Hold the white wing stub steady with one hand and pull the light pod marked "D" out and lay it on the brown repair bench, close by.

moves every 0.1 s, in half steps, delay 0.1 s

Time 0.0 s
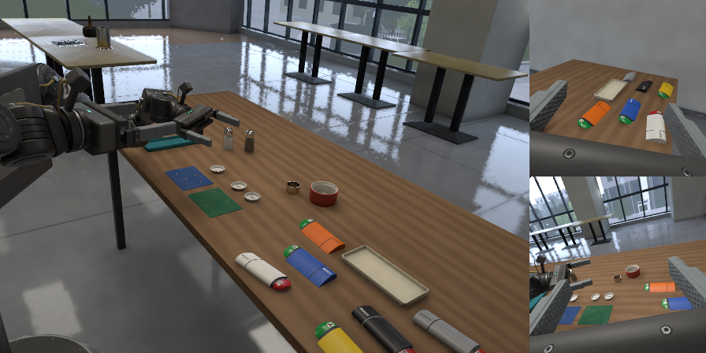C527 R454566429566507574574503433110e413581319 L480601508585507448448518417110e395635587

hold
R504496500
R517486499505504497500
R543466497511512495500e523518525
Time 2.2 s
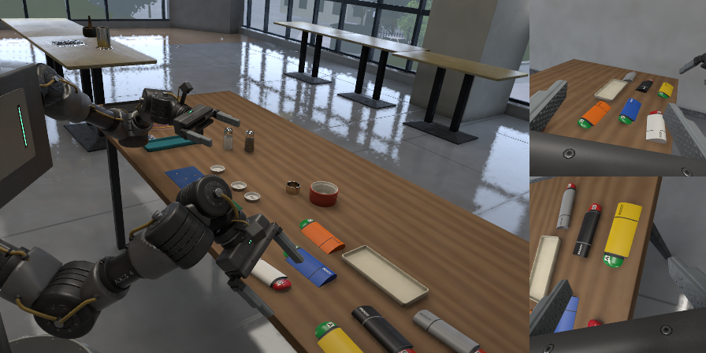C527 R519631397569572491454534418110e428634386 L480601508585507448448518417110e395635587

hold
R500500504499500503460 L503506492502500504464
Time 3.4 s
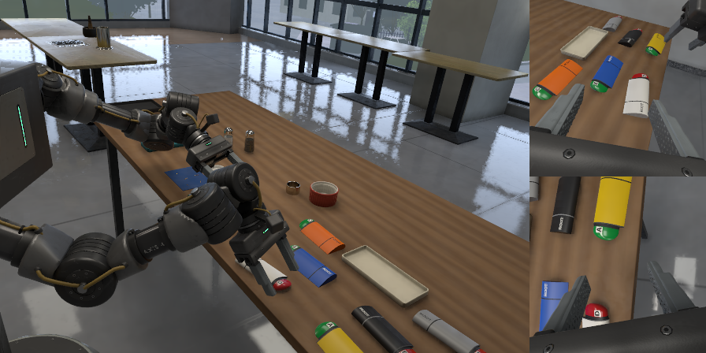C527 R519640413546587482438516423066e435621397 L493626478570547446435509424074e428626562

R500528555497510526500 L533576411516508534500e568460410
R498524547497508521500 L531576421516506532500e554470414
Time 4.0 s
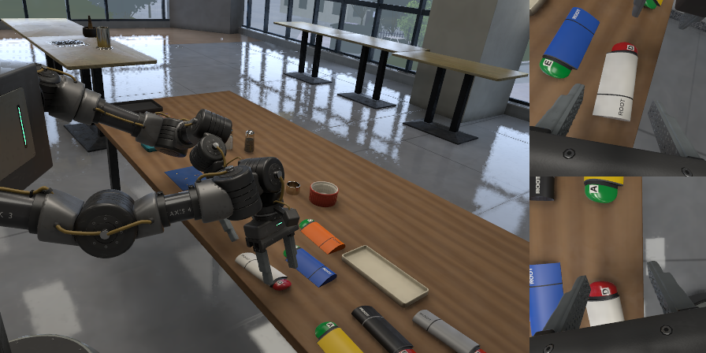C527 R519646425526593476430501428066e439606406 L501646457551570450430501429074e439621542

hold
hold
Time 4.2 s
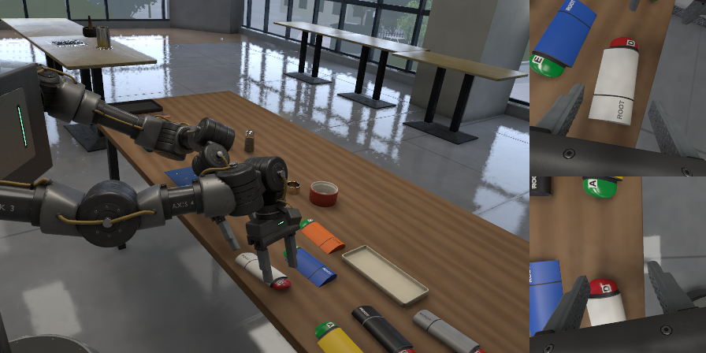C527 R519647426523594475430499429066e439603407 L502650456550571451430500429074e439623540

hold
hold
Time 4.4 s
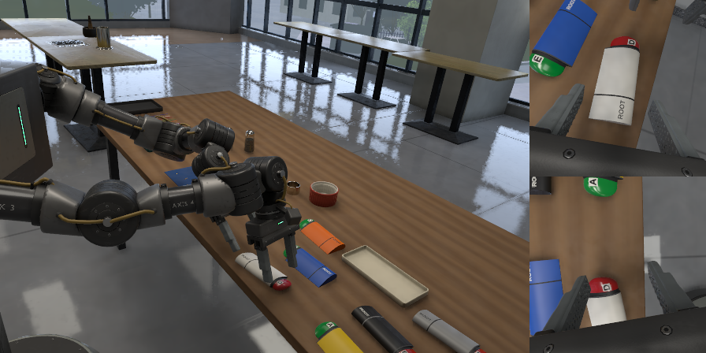C527 R519647426524594475430499429066e439603407 L502651456551571450430500429074e438623541

L499520503
L497538504
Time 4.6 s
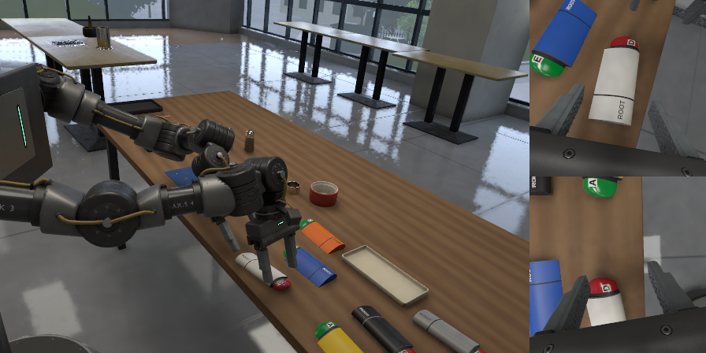C527 R519647426524594475430499429066e439603407 L502651456551571450430500429074e438624541

L497554504
L499548503
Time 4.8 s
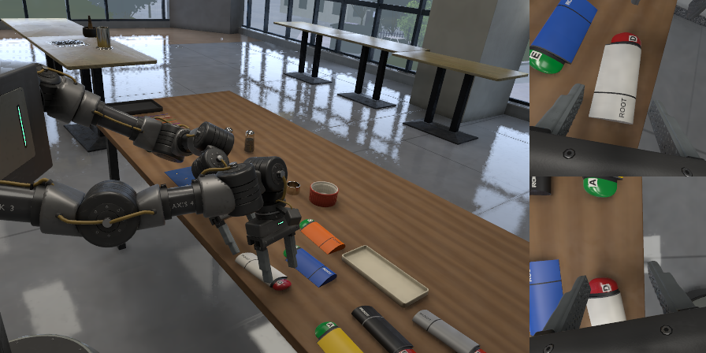C527 R519647426524594475430499429066e439603407 L501655456550571451430500429074e436627542

L498540501
L497524499
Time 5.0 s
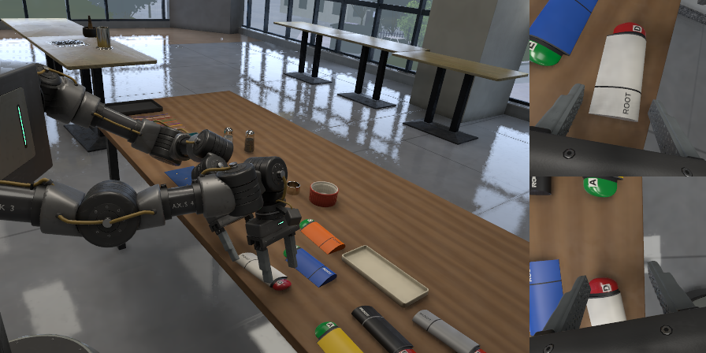C527 R519647426524594475430499429066e439603407 L501659457550571451430500429074e436628542

L499514498
L500506500
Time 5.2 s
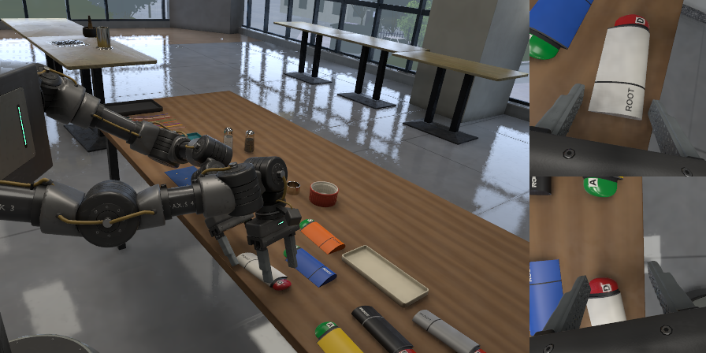C527 R519647426524594475430499429066e439603407 L501662457550571450430500429074e434630542

hold
R502500499
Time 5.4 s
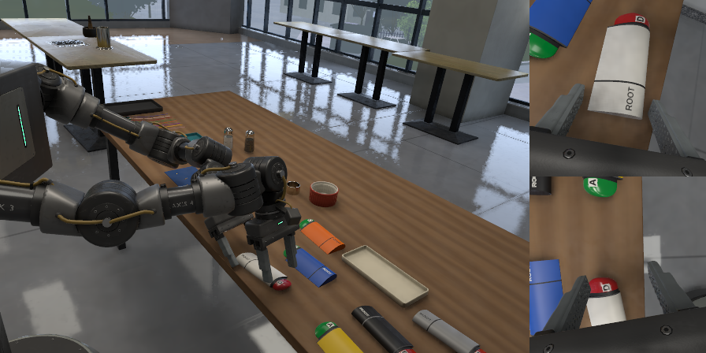C527 R519647426524594475430499429066e439603407 L501662457551570450430500429074e434630542

hold
hold
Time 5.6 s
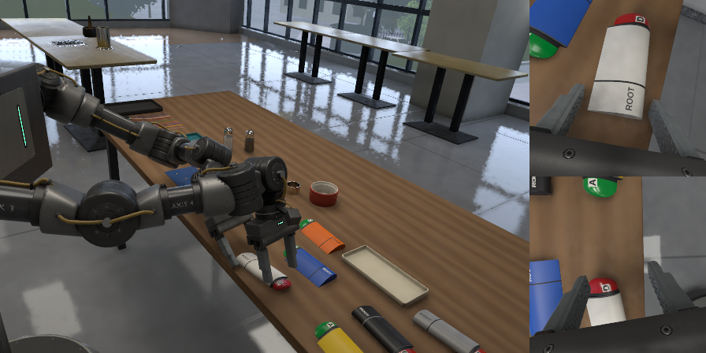C527 R519647426524594475430499429066e439603407 L501662457551570450430500429074e434630542

hold
L500506500501500502473
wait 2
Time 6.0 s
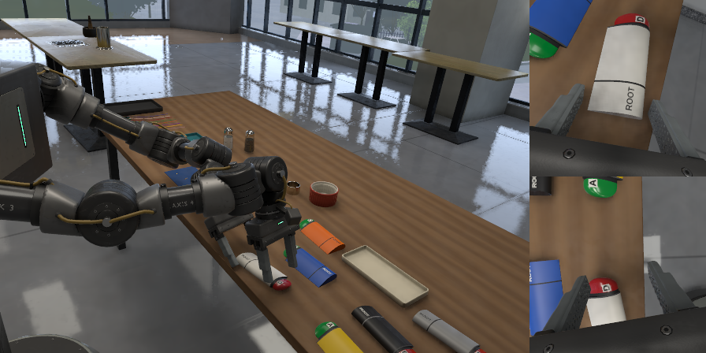C527 R519647426524594475430499429066e439603407 L501662457551570450430500429074e434630542

hold
hold
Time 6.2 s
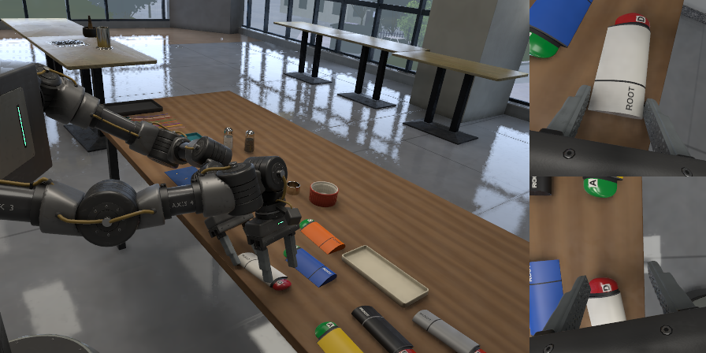C527 R519647426524594475430499429066e439603407 L501662457551570450430500429059e434630542

hold
R499502503
R496504506500502500500 L496506502501502502500
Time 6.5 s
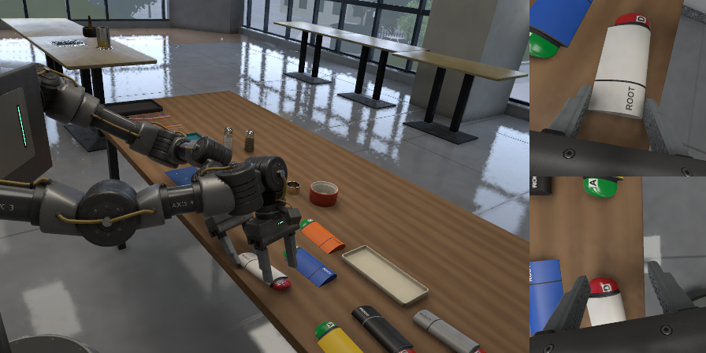C527 R519647426524594475430499429066e439603407 L501662457551570450430500429059e434630542

R492510515500506500500 L491506504500506500500
R488514526500510500500 L486506509500510500500
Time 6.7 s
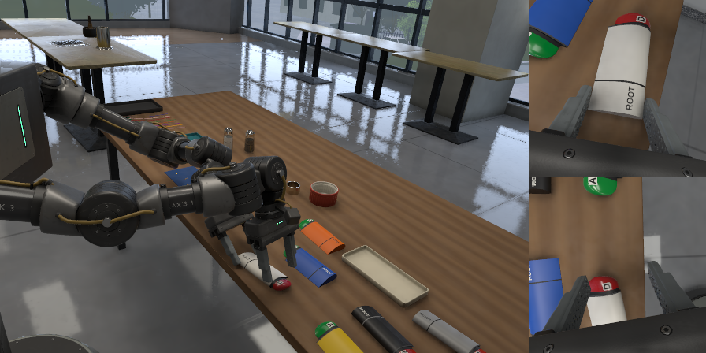C527 R518647427524594475429499429066e439603407 L501662457550570450429500429059e434630542

R482518537500512500500 L480506514501512502500
R480520545500514500500 L476506518504516503500
